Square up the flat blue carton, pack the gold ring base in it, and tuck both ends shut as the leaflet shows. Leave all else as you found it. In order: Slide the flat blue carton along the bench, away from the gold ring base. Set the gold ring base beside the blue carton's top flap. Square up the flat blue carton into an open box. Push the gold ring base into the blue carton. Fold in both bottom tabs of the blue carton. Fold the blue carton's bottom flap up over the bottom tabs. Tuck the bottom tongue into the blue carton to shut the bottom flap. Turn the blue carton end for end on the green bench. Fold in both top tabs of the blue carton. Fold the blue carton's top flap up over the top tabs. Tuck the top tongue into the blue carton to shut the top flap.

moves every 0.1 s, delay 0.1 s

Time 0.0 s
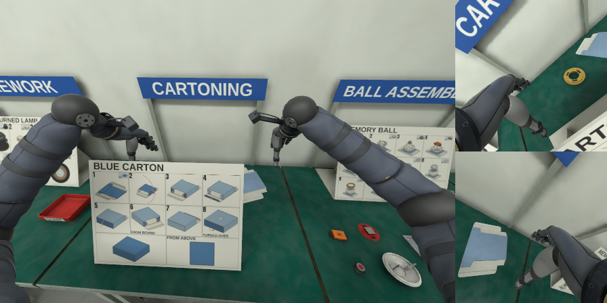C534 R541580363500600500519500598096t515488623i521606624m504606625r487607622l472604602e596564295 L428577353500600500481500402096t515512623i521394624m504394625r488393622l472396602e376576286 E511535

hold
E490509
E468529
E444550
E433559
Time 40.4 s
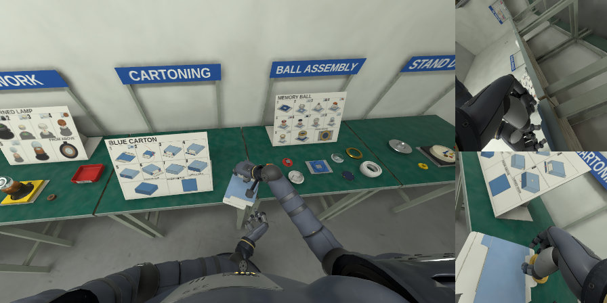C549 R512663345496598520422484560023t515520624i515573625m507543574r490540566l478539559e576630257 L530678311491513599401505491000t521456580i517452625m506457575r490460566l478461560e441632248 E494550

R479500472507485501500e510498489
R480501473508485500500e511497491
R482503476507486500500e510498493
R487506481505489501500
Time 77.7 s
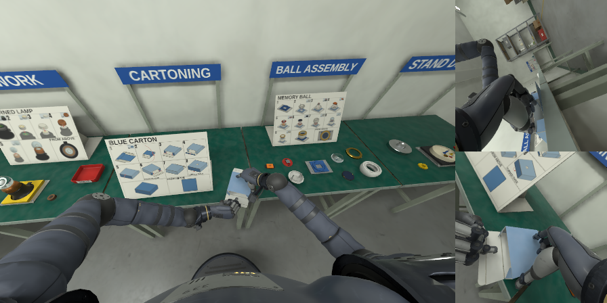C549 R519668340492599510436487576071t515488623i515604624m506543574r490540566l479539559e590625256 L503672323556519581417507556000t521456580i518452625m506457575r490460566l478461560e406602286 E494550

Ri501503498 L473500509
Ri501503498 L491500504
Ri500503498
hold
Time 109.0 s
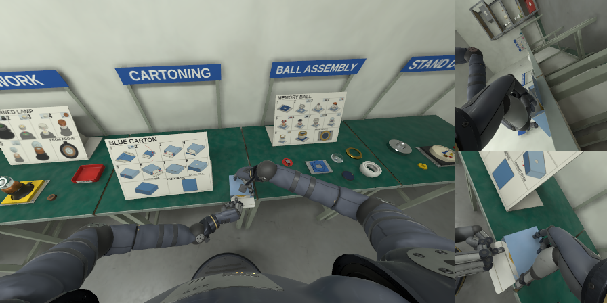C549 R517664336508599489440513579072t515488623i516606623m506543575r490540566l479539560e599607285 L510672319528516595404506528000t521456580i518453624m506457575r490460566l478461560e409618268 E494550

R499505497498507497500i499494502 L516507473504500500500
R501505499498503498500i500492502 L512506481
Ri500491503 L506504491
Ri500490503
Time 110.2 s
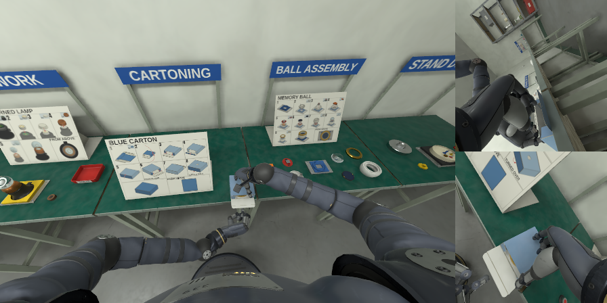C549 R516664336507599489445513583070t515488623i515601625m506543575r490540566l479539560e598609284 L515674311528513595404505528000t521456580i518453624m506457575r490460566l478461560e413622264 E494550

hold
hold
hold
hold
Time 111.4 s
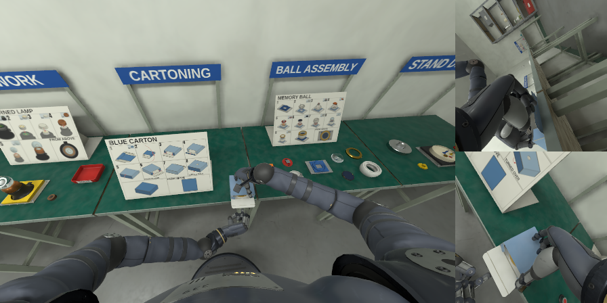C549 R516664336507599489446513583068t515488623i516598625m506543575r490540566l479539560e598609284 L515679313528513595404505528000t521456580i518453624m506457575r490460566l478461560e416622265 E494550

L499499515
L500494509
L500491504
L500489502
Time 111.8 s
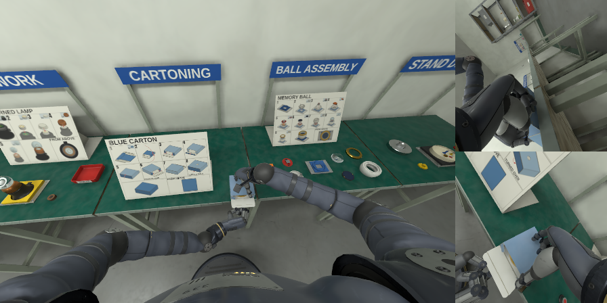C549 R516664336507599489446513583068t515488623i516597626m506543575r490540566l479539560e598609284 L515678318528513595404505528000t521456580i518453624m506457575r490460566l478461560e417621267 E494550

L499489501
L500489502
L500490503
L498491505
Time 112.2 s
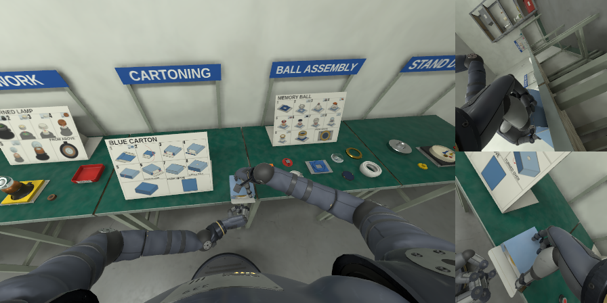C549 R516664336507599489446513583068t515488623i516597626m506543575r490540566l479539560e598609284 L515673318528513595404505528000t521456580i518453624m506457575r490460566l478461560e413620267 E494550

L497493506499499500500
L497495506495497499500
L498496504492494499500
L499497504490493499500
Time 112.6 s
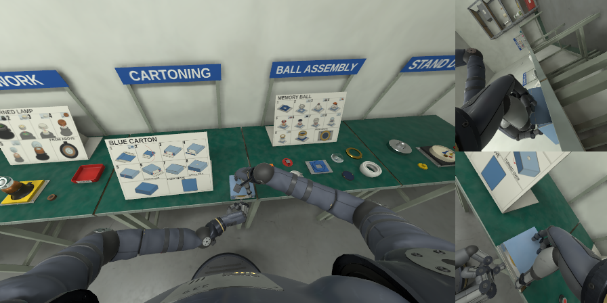C549 R516664336507599489446513583068t515488623i516597626m506543575r490540566l479539560e598609284 L514670320525517595403507524000t521456580i518453624m506457575r490460566l478461560e412619267 E494550

Ri501494501 L499497504489492498500
L498497504489492498500
L498497505490493499500
L497498507494495499500i499498501
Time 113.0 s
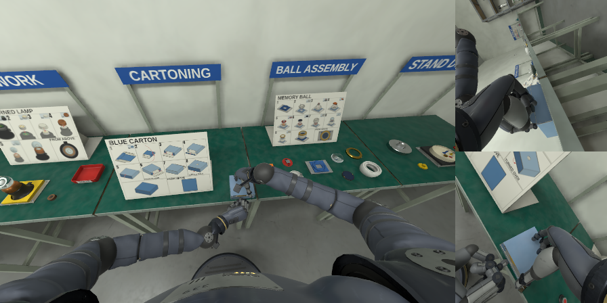C549 R516664336507599489446513583068t515488623i516597626m506543575r490540566l479539560e598609284 L513670322515532594401512512000t521456580i518453624m506457575r490460566l478461560e411621263 E494550

L497500507
Ri500494502 L498501506
L498501507
Li499500500
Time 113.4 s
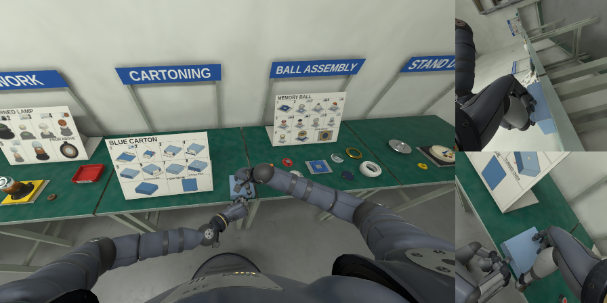C549 R516664336507599489446513583068t515488623i515598626m506543575r490540566l479539560e598609284 L512669324513535593401513509000t521456580i517452625m506457575r490460566l478461560e411622263 E494550

Li500501500
Ri501494501 Li499500500
Ri501496501 Li500499500
R502508499498500499500
R503511497504500502500i501497500 L499500501
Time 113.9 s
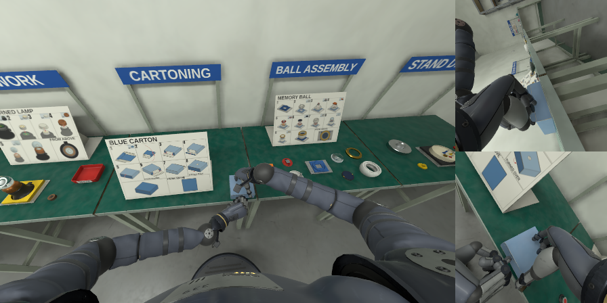C549 R516664336507599489445513583068t515488623i515598626m506543575r490540566l479539560e598609284 L512669324513535593401513509000t521456580i517453624m506457575r490460566l478461560e411622263 E494550

R504515495510501506500i502498500 L499499497e498499501
R505517494513501508500i502499500 L500493496i499499500
R504517494512501508500 L501486498i500499500
R503513496507500504500 L500487505i500499500
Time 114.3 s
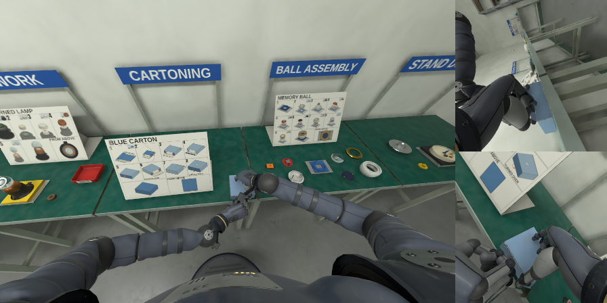C549 R516666335498600504446495584068t515488623i516599625m506543575r490540566l479539560e602611276 L512668322512535593401513508000t521456580i518454624m506457575r490460566l478461560e410621263 E494550

R502509498i501495501 L499494509i500499500
R501507500498500499500 L499500511i500499500
Ri500492502 L499502510
Ri500492502 L500504507i500499500
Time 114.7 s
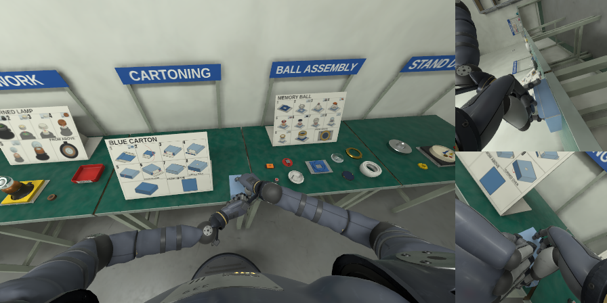C549 R516668334492599512446485583069t515488623i516601625m506543575r490540566l479539560e604612270 L512664325512535593401513508000t521456580i518455624m506457575r490460566l478461560e410620264 E494550

Ri500491502 L500505504
Ri500490502 L500505499
L500505496
L501504493i499498501
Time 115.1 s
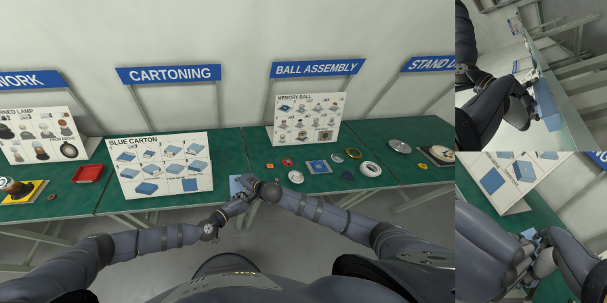C549 R516668334492599512446485583069t515488623i515601625m506543575r490540566l479539560e604612271 L512666326512534593401513508000t521457580i518455623m506457575r490460566l478461560e410620264 E494550

L501503492i499497501
Ri501491502 L500504493i499496501
L501504495i499495502
R504507500498496498500 L501504499
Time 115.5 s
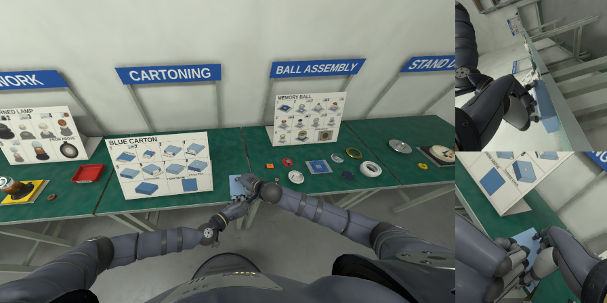C549 R516668334492599512446485583071t516486623i515601625m506543575r490540566l479539560e604612270 L512667323512534593401513508000t521456580i517454624m506457575r490460566l478461560e410621262 E494550

R506507502498492498500 L501503503i499495502
R507507503497490498500 L500501505
R507507503497491498500t498503501 L500500504
R506507502498492498500 L500500503
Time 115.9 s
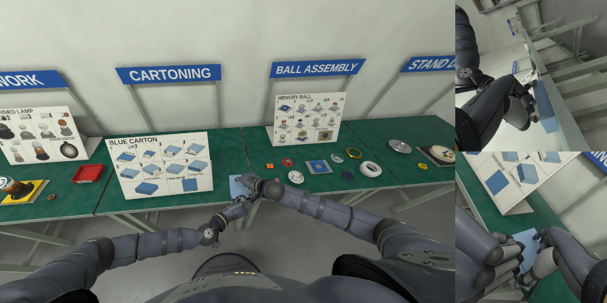C549 R517668335490599511438485577071t517486623i515601625m506543575r490540566l479539560e607607274 L512667324512534593401513508000t521456580i517450625m506457575r490460566l478461560e410621263 E494550

R506507502498493498500t497503501 L501499502
Rt496503500 L501497501i499498500
R504506501498498498500t496502500 L500496499
Ri501491502 L499498495i500503499
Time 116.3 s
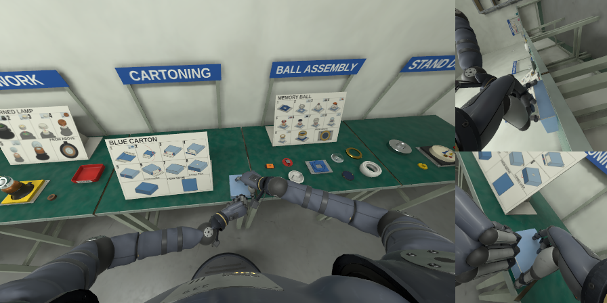C549 R518668336489599511432485572068t516489623i516600625m506543575r490540566l479539560e608605276 L512666324512535593401513508000t521456580i517449625m506457575r490460566l478461560e410621263 E494550

Rt497500500 L498502490i500501500e497499498
L497508493i500501500e499500498
Rt498500500 L498511500i500502500
L499509506i500503499
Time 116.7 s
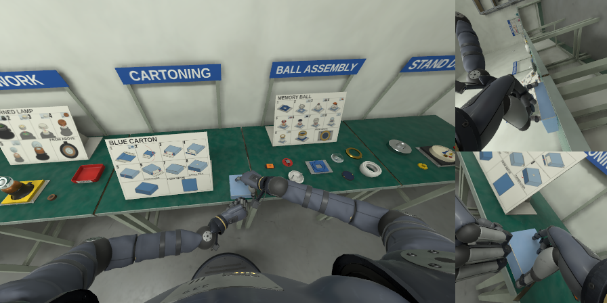C549 R519668336490599511432485571068t514489623i516600625m506543575r490540566l479539560e608605276 L511667321512535593401513508000t521456580i517449625m506457575r490460566l478461560e409621262 E494550

L499504508
Rt499500500i500491502 L499501507
R502507499
R500507497497505498500 L501500494
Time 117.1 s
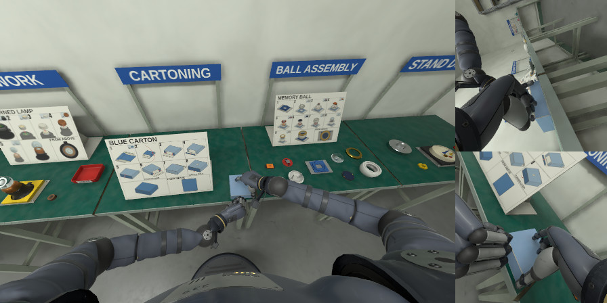C549 R518668336490599511432485571069t514488623i516600625m506543575r490540566l479539560e608605276 L510670323512535593401513508000t521456580i518454624m506457575r490460566l478461560e410621262 E494550

R498507495497511498500t500501500 L502500486
R496507494498514497500t501500500 L501501488
R497507494498513497500
R499507496497509498500t501499500
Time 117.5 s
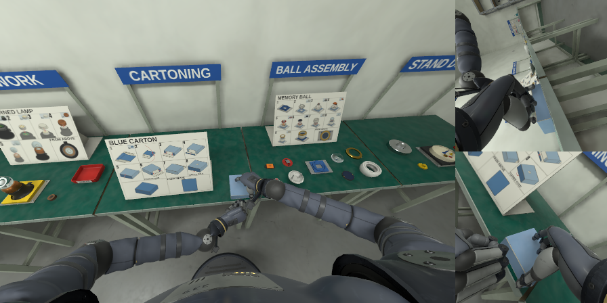C549 R517668335491599512441485579068t514489623i516600625m506543575r490540566l479539560e605610272 L511670319512535593401513508000t521456580i518454624m506457575r490460566l478461560e410622260 E494550

L500500501
R502507499
R502507499498500498500
hold
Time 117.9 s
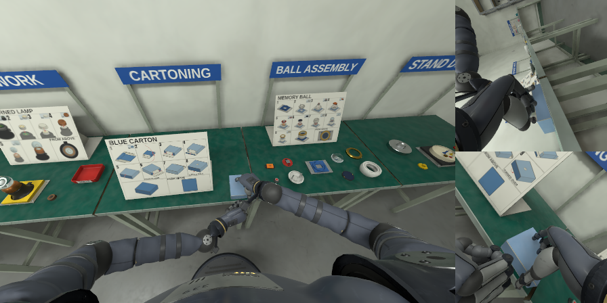C549 R516668334492599513447485584069t515488623i515600625m506543575r490540566l479539560e603612270 L511670319512535593401513508000t521456580i518454624m506457575r490460566l478461560e409622260 E494550

hold
hold
L500501501
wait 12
R502500497 L501501490
R502493495 L501500477
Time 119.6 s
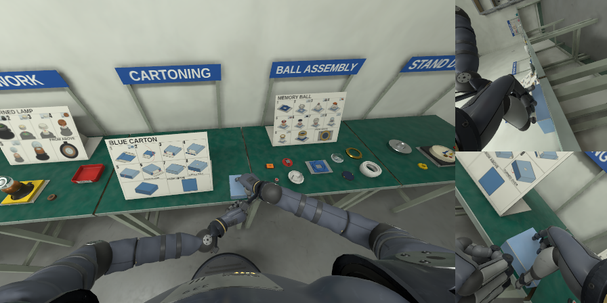C549 R516668334492599512447485584069t515488623i515600625m506543575r490540566l479539560e604612270 L511670319512535593401513508000t521456580i518454624m506457575r490460566l478461560e409622259 E494550

R501483496 L497498465
R502474497i500498500e507490509 L491495459e486499481
R505466495i499510498e512485508 L482491460
R511462492i499513497 L474488466
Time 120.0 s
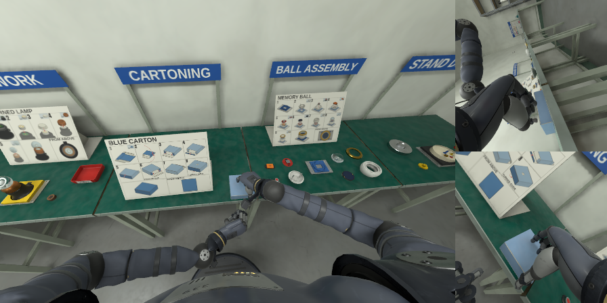C549 R517660332493599511447487584065t515488623i516592627m506543575r490540566l479539560e607608272 L508668303513535593401513509000t521456580i518454624m506457575r490460566l478461560e403622251 E494550

R519465488i499510497 L473489474
R526471482i500505499 L477490480
R531475479 L483492485
R532478478 L487494489
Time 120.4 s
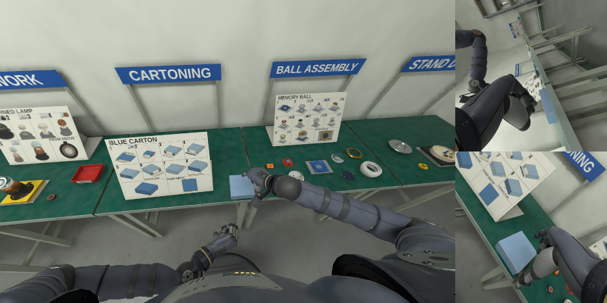C549 R525647327494599511447488584071t515488623i515605624m506543574r490540566l479539560e616600269 L499664293513535593401513508000t521456580i518454624m506457575r490460566l478461560e395618245 E494550

R528482481 L493497494
R523485484
R518489488
R513493492 L500500501
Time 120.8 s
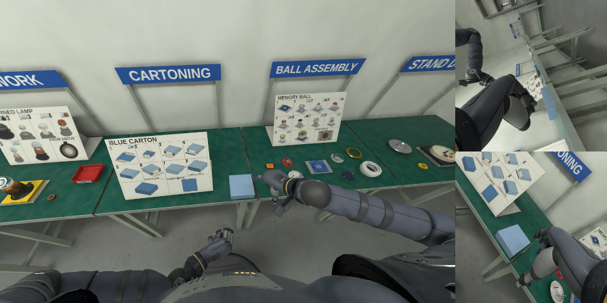C549 R537638319493599511447487584072t515488623i515606624m506543574r490540566l479539560e627585262 L495662290512535593401513508000t521456580i518454624m506457575r490460566l478461560e391615244 E494550

R507496496
hold
hold
R500501500
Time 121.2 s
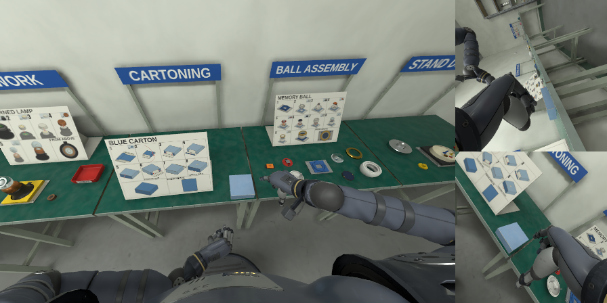C549 R540636317493599510447488584072t515488623i515606624m506543574r490540566l479539560e630578260 L495662290512535593401513508000t521456580i518454624m506457575r490460566l478461560e391615243 E494550

hold
hold
hold
hold
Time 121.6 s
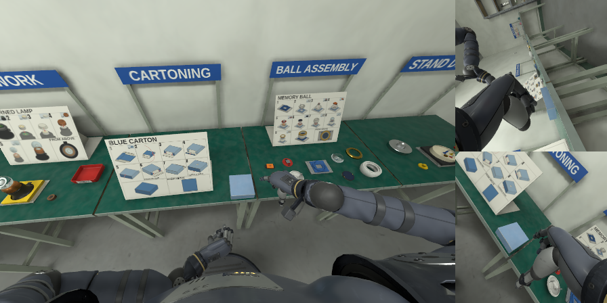C549 R540636317493599510447488584072t515488623i515606624m506543574r490540566l479539560e630578260 L495662290512535593401513508000t521456580i518454624m506457575r490460566l478461560e391615243 E494550

hold
hold
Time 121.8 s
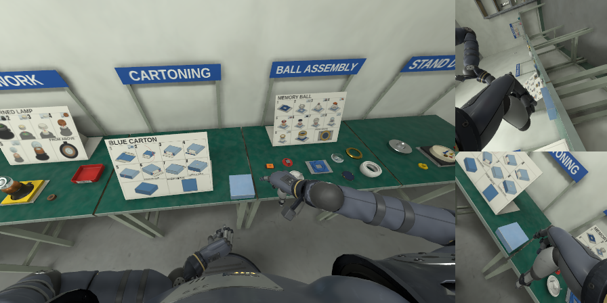C549 R540636316493599510447488584072t515488623i515606624m506543574r490540566l479539560e630578260 L495662290512535593401513508000t521456580i518454624m506457575r490460566l478461560e391615243 E494550

hold
hold
hold
hold
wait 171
done
